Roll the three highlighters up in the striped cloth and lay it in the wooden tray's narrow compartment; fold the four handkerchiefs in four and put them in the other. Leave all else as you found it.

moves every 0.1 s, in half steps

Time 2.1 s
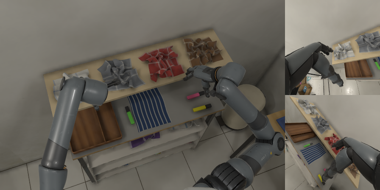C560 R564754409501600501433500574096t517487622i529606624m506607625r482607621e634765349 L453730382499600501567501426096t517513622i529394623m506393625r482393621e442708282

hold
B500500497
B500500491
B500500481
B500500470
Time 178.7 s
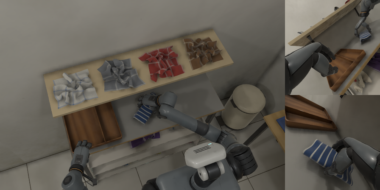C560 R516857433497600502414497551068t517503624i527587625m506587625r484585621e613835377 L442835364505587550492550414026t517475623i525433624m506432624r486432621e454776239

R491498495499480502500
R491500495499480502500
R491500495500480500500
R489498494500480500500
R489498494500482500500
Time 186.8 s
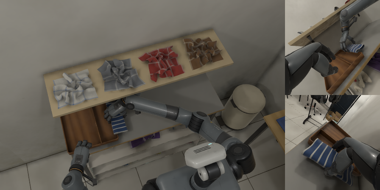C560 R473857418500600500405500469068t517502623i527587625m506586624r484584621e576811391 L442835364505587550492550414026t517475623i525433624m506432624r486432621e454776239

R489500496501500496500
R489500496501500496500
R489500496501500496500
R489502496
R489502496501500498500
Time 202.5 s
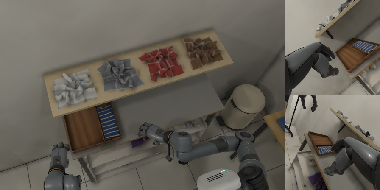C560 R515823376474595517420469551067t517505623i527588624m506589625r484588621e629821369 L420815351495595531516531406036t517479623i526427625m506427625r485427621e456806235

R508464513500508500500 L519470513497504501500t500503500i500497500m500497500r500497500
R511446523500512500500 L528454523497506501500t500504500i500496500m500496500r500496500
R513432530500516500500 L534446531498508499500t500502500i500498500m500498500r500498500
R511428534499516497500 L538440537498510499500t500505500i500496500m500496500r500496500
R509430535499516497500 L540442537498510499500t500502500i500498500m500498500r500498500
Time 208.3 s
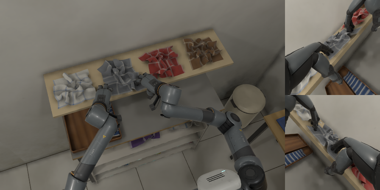C560 R510786422484596521441473577066t517506623i527588624m506588625r484588621e607797384 L467789407501596527495527404093t517508623i529398625m506397624r483399621e438779291

R503504491 L505502487m500503500
R503504491 L505504487i500501500
R503504491 L505504487i500502500m500503500
R503504491 L505502487
R503504491 L505502487m500504501
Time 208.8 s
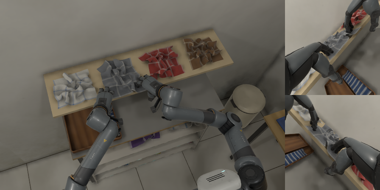C560 R511786420484596521441473577066t517506623i527588624m506588625r484588621e608798383 L469789403501596527495527404092t517508623i529399624m506399624r483399621e437779287

R501504490 L505502487
R501502490 L505504487
R503502491 L505504487
R503504492m500497499 L503502491
R502504494 L503502492
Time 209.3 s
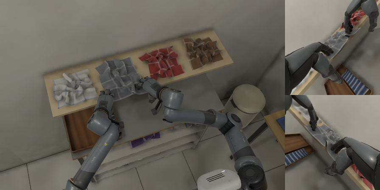C560 R512786417484596521441474577065t517506623i527588624m506587624r484588621e608798383 L470789400501596527495527404092t517508623i528400625m506399624r483399621e437778284

hold
Li500499500
R500502500
Rm500499500
Rm500499501
L500504500
Rm500499501 L501504498
L501502496
Rm500500501 L501502496
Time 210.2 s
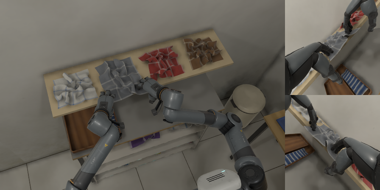C560 R512786417484596521441474577065t517506623i527588624m506587625r484588621e608798383 L470789399501596527495527404092t517508623i529399625m506399624r483399621e437777283

hold
L501504498
Lm500503501
Rm500501500
Lm500504501
Rt500501500i500499500m500500499r500499500 Lt500499500i500502500r500501500
R499502502499502502500 L499502502500498500500t500495501i500504501m500501500r500505500
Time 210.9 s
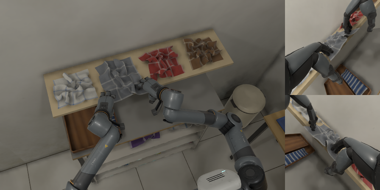C560 R512786417484596521441474577065t517506623i527588624m506587625r484588621e608798383 L470789398501596527495527404092t517507624i529399625m506399625r483400621e437777282

R499500502503502503500t500502500i500497500m500498500r500498500 L499500504503498499500t500498500i500503500m500502500r500501500
R499498502505500504500t500505500i500497500m500499500r501493500 L501498504504500499500t500498501m500500499r500504500
R499498502506500506500t500502500m500498500r500498500 L501496504507500498500t500493501i500504501m500502500r500503500
R501498503508500507500t500503500i500498500m500499500r501494500 L501494504509500499500t500497500i500503500m500504500
R502498501508500507500t500505500i500496500m500498500r500496500 L501498504511500500500t500501500i500501500m500501500r500503500
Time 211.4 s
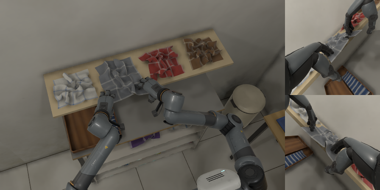C560 R511786418480594526443467576059t517509623i527585624m506585624r484583621e610800383 L470788400502595532496532405081t517500625i528405625m506401625r483405621e437778281

R499500502508500507500t500501500i500499500m500500501r500499500 L500500506511498500500t500497500i500504500m500502500r500503500
R497502501508500507500t500504500i500497500m500498500r500500499 L500502506511498500500t500499499i500502500m500504500r500504500
R499502502509500505500t500501500m500498500r500501500 L500504506511500500500t500495499i500504500m500505500r500504500
R499504502511500506500t500502500m500499500r500498500 L501504504513500500500t500499499i500503500m500505500r500505500
R499504504510500508500t500506500i500496500m500498500 L501502504513500500500t500497500i500503500m500505500
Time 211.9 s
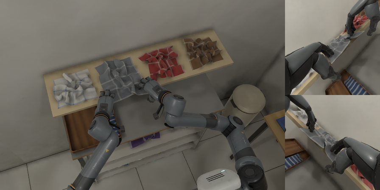C560 R511786418474591534446457572052t517513623i527581624m506583625r484581621e613803381 L470788402502591542496542409074t517498624i528409625m506407625r484410621e437781279

R501502504508500507500t500503500m500495500r500497500 L501502504511500500500t500496500i500503500m500505500r500505500
R501502503508500507500 L501502504511500500500i500503500m500505500
R499504502508500507500t500502500i500498500m500499500r500497500 L501502504511500500500t500497500i500503500m500505500r500505500
R499502502508500507500t499501500m500498500 L498502506511500500500t500497500i500503500m500505500
R499500504509500505500t500501500m500499500r500497500 L498500506511500500500t500496500i499506500m500505500r500505500
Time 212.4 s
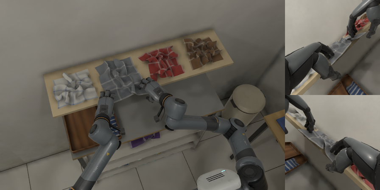C560 R511787420468586541449448568044t517517624i526577624m506579625r485577621e615807380 L471789403502586551496551414064t517494624i527413625m506414625r484417621e437785277

R499502504509500505500t500505500i500497500m500497500 L500502506511500500500i500503500m500505500
R499502502508500507500t500503500i500496500m500496500r500497500 L501502504511500500500t500494500i500504500m500505500r500505500
R499502502508500507500i500499500m500499500 L501502504511500500500t500496500i500504500m500505500
R499502502508500507500t500504500i500497500m500498500r500497500 L501500504511500500500t500494500m500505500r500505500
R499502502508500507500t500501500m500496500 L501502504511500500500i500505500m500505500
